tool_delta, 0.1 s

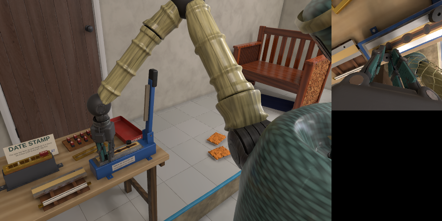R -242 601 760, 1 100 1, 100 -1 -7, 20. Base. Camera 695, 0 46 89, 100 0 0

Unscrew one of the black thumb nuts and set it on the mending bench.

R499499499500500501491 B500500500
